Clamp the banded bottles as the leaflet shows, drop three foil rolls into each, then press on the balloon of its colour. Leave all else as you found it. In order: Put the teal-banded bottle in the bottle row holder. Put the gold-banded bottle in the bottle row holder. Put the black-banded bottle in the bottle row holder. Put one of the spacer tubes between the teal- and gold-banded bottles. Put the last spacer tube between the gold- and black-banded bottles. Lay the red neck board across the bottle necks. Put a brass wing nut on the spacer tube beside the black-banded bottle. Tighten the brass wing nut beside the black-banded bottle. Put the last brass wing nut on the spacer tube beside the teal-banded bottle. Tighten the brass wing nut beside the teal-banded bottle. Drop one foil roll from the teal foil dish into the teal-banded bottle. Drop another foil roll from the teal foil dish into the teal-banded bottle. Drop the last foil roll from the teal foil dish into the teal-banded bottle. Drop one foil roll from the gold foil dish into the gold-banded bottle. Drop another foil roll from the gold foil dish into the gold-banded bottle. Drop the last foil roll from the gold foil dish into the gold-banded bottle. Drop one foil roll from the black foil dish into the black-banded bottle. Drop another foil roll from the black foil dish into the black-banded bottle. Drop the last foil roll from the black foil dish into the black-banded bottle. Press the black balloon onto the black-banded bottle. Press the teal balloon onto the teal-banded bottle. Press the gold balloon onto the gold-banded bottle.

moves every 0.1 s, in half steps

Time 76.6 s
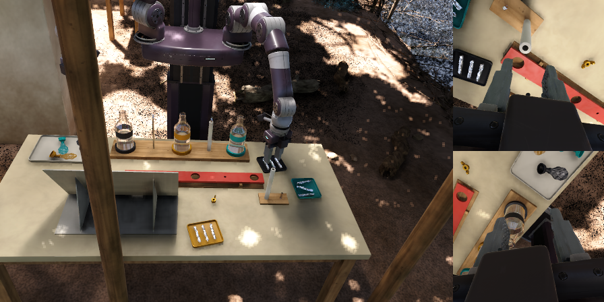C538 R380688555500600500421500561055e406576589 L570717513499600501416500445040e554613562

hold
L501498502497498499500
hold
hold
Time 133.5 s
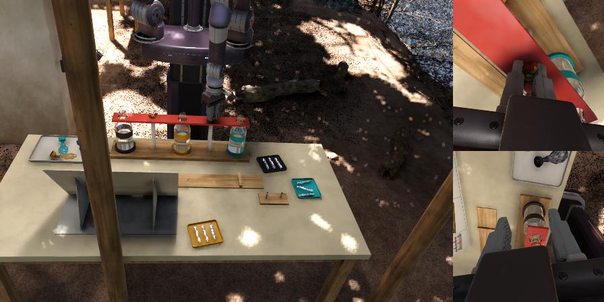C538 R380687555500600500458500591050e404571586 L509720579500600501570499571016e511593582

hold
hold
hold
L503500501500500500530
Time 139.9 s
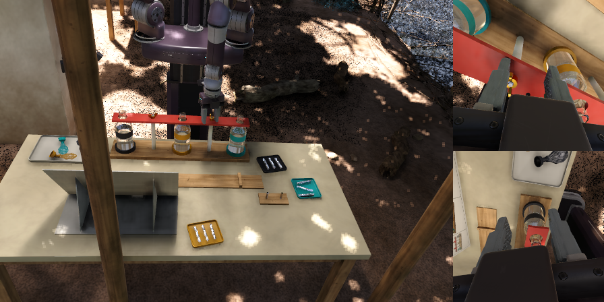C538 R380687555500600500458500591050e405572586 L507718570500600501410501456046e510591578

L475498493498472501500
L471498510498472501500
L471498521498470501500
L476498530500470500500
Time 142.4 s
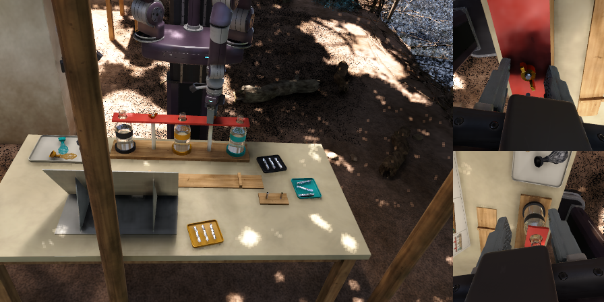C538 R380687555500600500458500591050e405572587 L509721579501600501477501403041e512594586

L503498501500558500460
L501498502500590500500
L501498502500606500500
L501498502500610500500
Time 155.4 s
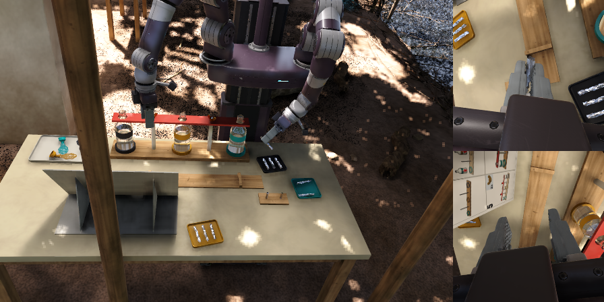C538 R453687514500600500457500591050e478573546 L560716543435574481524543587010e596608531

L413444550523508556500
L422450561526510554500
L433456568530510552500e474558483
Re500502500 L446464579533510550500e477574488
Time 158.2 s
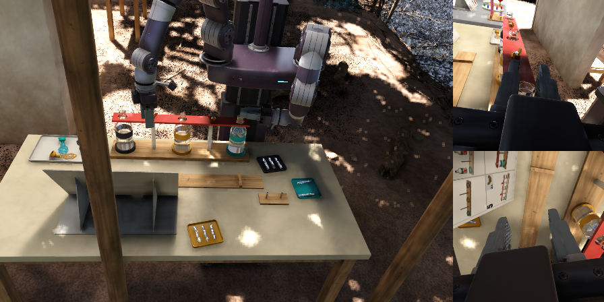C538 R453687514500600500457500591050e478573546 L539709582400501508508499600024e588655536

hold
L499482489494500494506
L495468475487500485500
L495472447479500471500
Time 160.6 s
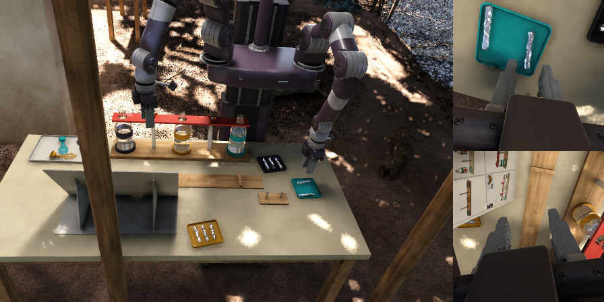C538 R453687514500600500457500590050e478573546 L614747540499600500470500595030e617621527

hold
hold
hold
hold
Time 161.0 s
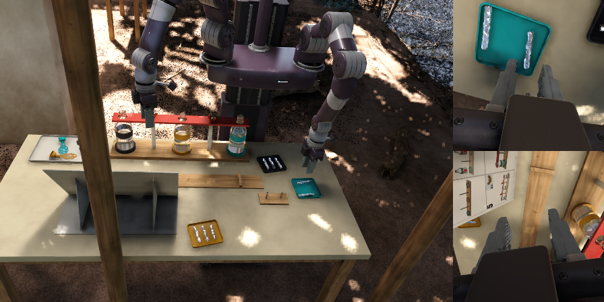C538 R453687514500600500457500591050e478573546 L613747540500600500470500595030e617621527

L501500502
hold
hold
L494530501500498500488
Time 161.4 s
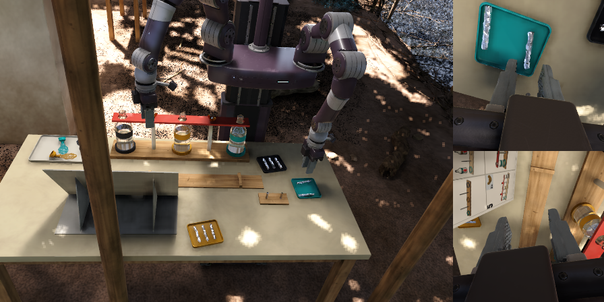C538 R453687514500600500457500591050e478573546 L613747540500600500470500595030e617621527

L488560500500496500500
L486572496
L488568495
L493556500
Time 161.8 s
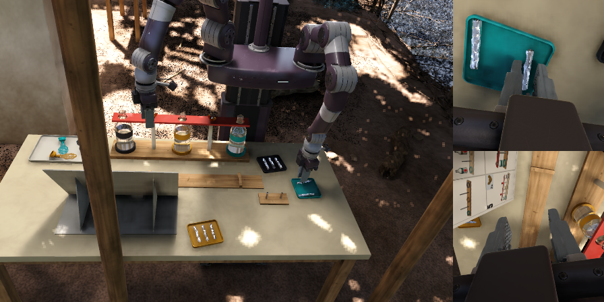C538 R453687514500600500457500590050e478573546 L611762539500600501469499595018e613635526

L498538504
L501518502
hold
hold
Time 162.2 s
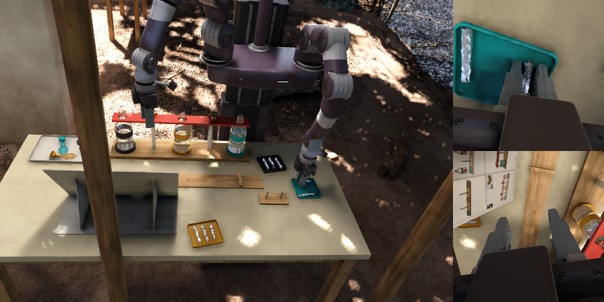C538 R453687514500600500457500591050e478573546 L610767539500600500469500595018e613640527

hold
hold
hold
hold
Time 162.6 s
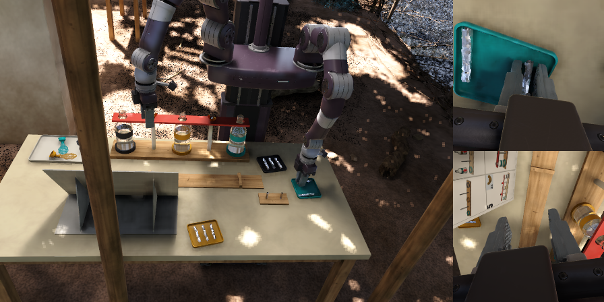C538 R453687514500600500457500591050e478573546 L610767539500600500469500595018e613640527

hold
L501498502500500500491
hold
L501498502500500500497
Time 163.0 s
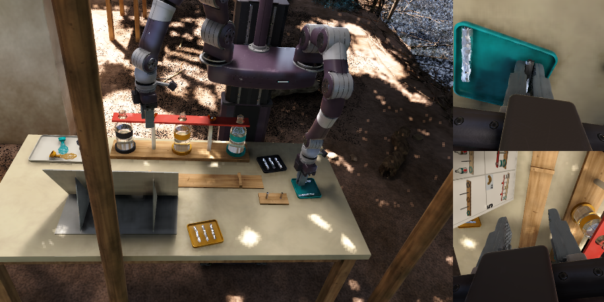C538 R453687514500600500457500591050e478573546 L610767539500600500469500595011e613640527

hold
hold
hold
L498466501497502499500
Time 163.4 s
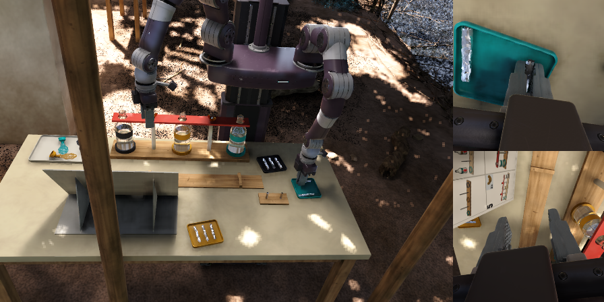C538 R453687514500600500457500591050e478573546 L610767539500600501469499595010e613640527

L496434500491508500500
L481416506483518507500
L460410511477528513500
L436416513476532518500
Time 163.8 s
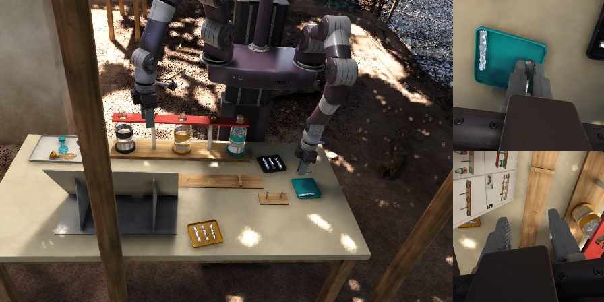C538 R453687514500600500457500591050e478573546 L606750540495599490480509598010e612626528

L419424512477534525500
L406430510479532532500
L401432508481528536500
L399434509486524540500
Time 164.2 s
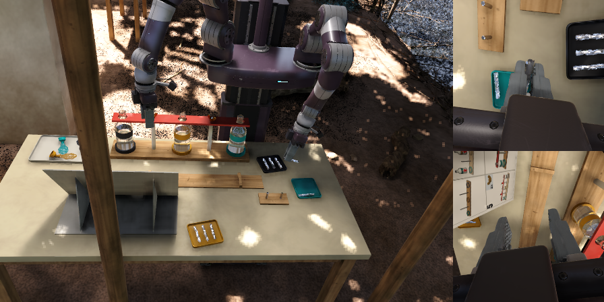C538 R453687514500600500457500590050e478573546 L588735541473594478499522598010e605616530

L398434507489522545500
L398432510494520550500
L399432516499518554500
L398430524502516556500
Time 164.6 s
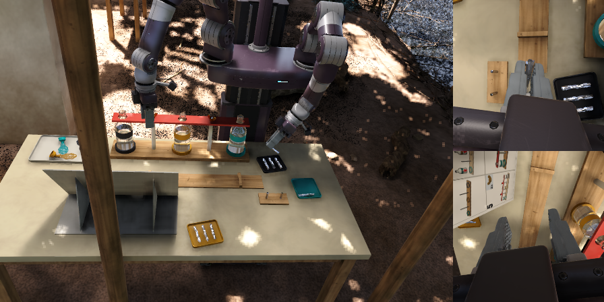C538 R453687514500600500457500590050e478573546 L566721543441579480504528596010e600611530

L401430531506516559500
L407432544510518559500
L417436557514518557500
L429442573518516556500
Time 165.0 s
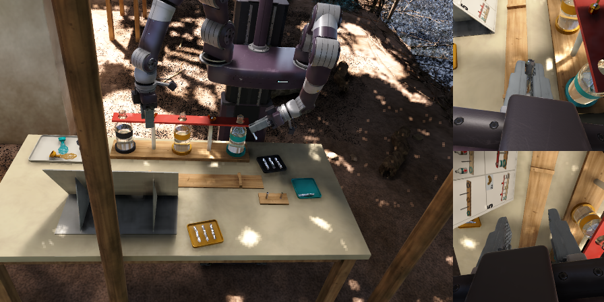C538 R453687514500600500457500591050e478573546 L546707551414551493505522597010e593614529

L445450589523516556500
L466462602526512554500
L485476607527508551500
L503488597524504542500
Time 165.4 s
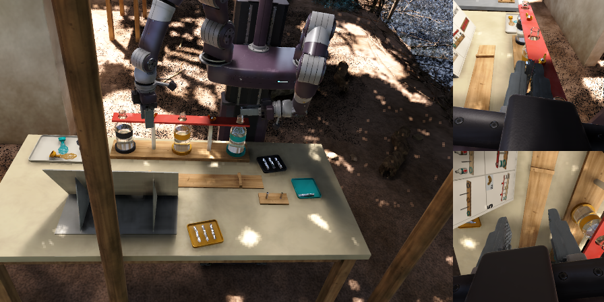C538 R453687514500600500457500591050e478573546 L538699571401516507508507599010e587633531

L511496579518502531500
L511500547511500519500
hold
L502498503
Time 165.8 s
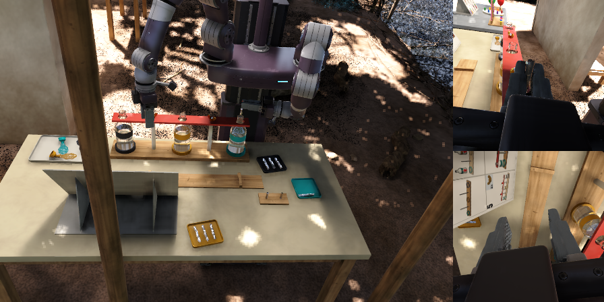C538 R453687514500600500457500591050e478573546 L539699581400500508508499600010e588646535

hold
L502502503
L502516503
L502530503
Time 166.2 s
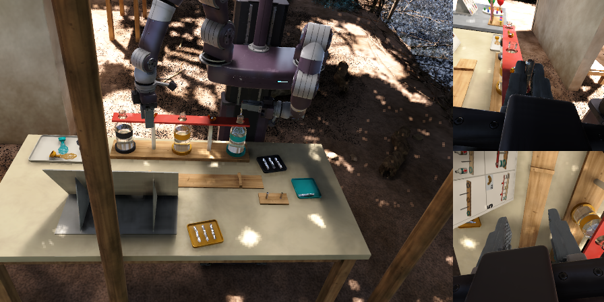C538 R453687514500600500457500591050e478573546 L539701581400500508508499600010e588647535

L504536502
L504536502
L501524502
hold
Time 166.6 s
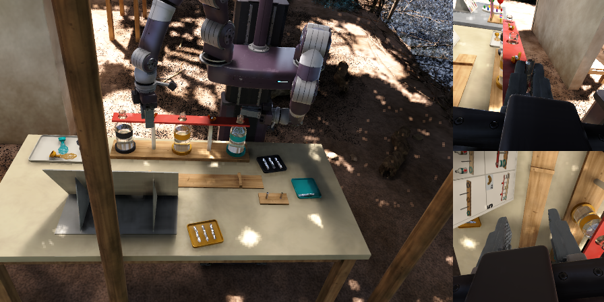C538 R453687514500600500457500591050e478573546 L539707581400500508508499600010e588653537

hold
hold
L504498502500500500514
hold
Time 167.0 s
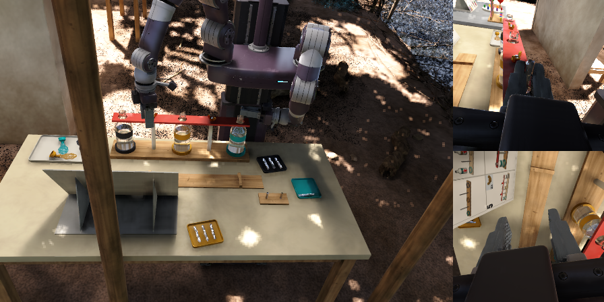C538 R453687514500600500457500591050e478573546 L539708581400500508508499600024e588653537

hold
L501500502
hold
hold
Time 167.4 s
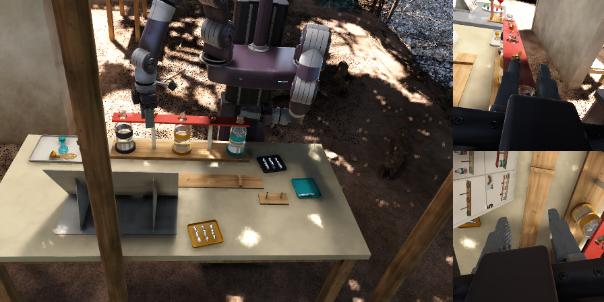C538 R453687514500600500457500591050e478573546 L539708581400500508508499600024e588653537

hold
L497480490497502495506
L494464473492502491500e486442471
L491466443484500479500
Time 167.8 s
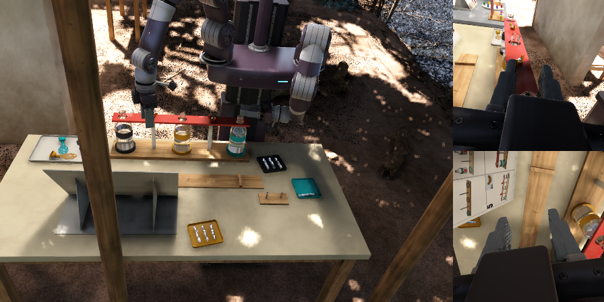C538 R453687514500600500457500591050e478573546 L538704579400504509509501600030e587647534

L490478414475496468500
L502494400470490460500
L519506397470486455500
L538518402471484450500
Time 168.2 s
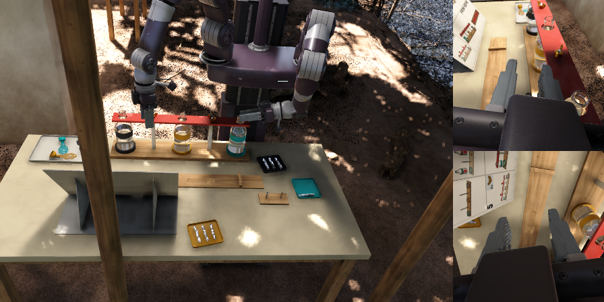C538 R453687514500600500457500591050e478573546 L538703558405533499506519598030e588622529

L555528411473484449500
L570538425475484448500
L582546435478484446500
L593552445483484443500
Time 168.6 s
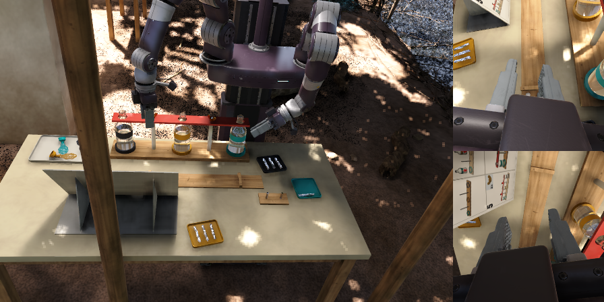C538 R453687514500600500457500591050e478573546 L552710541425563481506535593030e593609529

L599554452488486442500
L606558460492486442500
L610560467498486444500
L610560474505484449500
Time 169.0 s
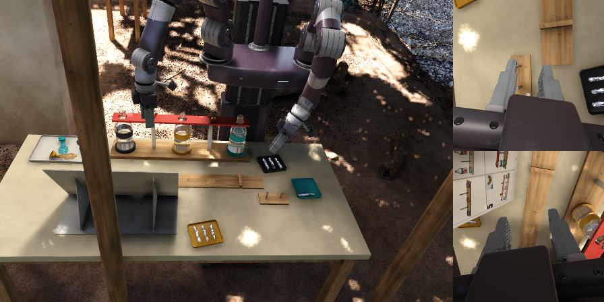C538 R453687514500600500457500591050e478573546 L574722532457586471512537592030e598606530

L609558477512482452500
L607560478517480458500
L604560480520476463500
L602560476526468469500
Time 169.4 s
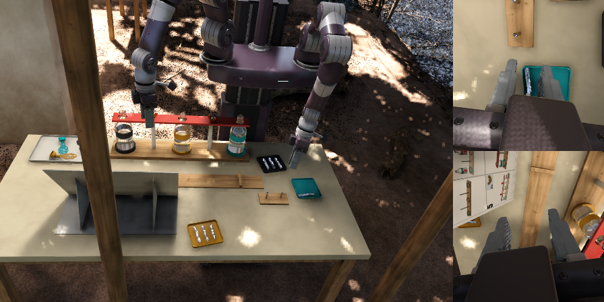C538 R453687514500600500457500591050e478573546 L596735526488597477508524597030e604611528

L596558475531464478500
L577550474531464489500
L554538478527466499500
L530522488516478500500
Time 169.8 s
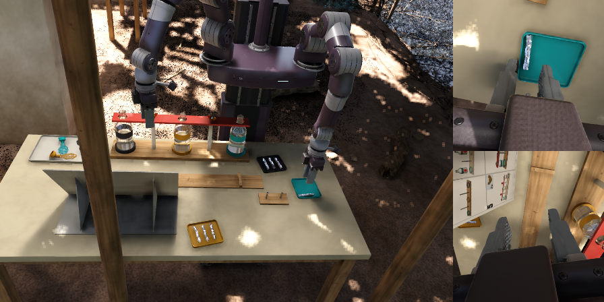C538 R453687514500600500457500590050e478573546 L612746521499600498484502599030e612618524

L510508497506492499500
hold
hold
hold
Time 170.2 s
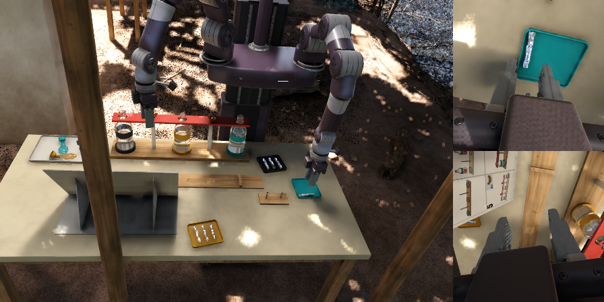C538 R453687514500600500457500591050e478573546 L613747520500600500480500598030e613619524

L503500501
L501514502500502500488
L498536501500504500500
L496554500
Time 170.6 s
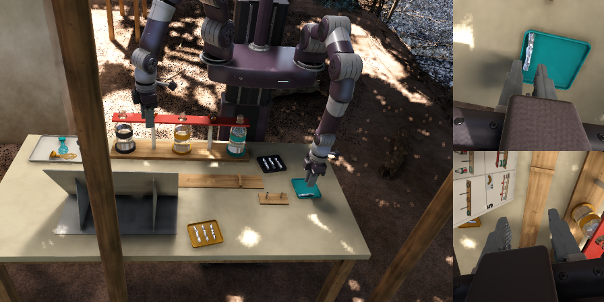C538 R453687514500600500457500590050e478573546 L613751520500600501482499598018e613623523

L496562500
L497558502
L498548501
L499532503
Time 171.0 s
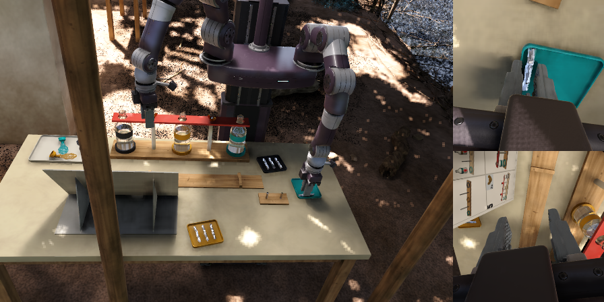C538 R453687514500600500457500590050e478573546 L612763520500600501482499598018e612636523

L499514503
L499502505
L499498514
L498498520
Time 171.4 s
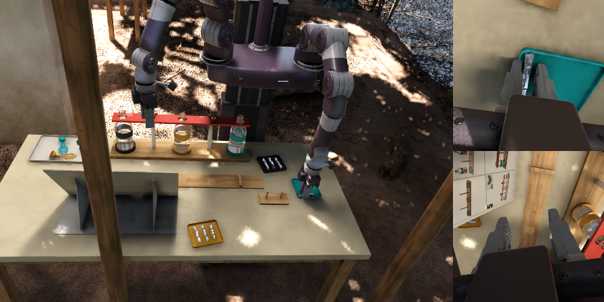C538 R453687514500600500457500591050e478573546 L612765521500600501482499598018e612637524

L499498522
L499498514
L500500504
L502504499
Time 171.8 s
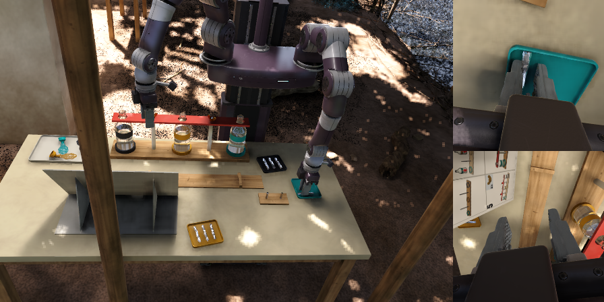C538 R453687514500600500457500591050e478573546 L611765524500600500482500598018e611637524

L502510499
L500510500
hold
hold
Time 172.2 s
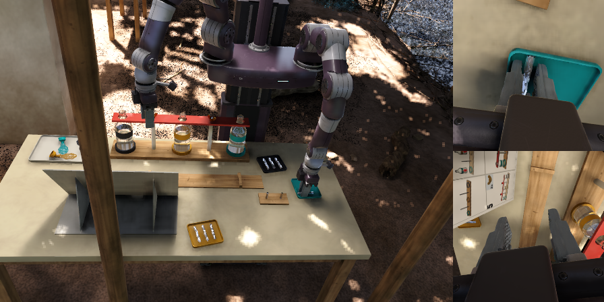C538 R453687514500600500457500590050e478573546 L611767524500600501482499598018e611639524

hold
L501498502500502500491
hold
hold
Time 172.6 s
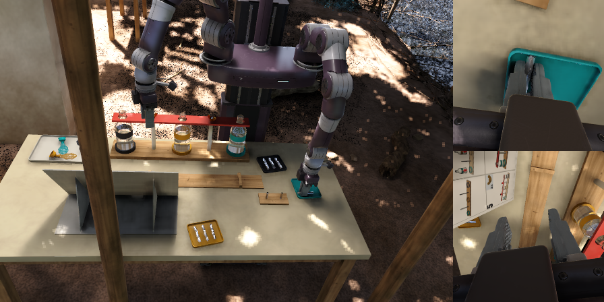C538 R453687514500600500457500591050e478573546 L611767524500600501483499599011e611639524

hold
hold
L501500502500498500497
hold
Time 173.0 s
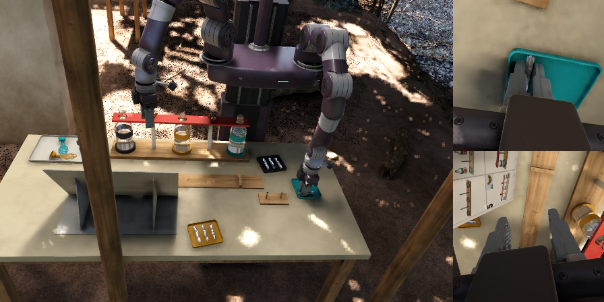C538 R453687514500600500457500591050e478573546 L611767524500600501482499598011e611639524

hold
L501468502496504500500
L499438503492508498500
L486422512485520497500
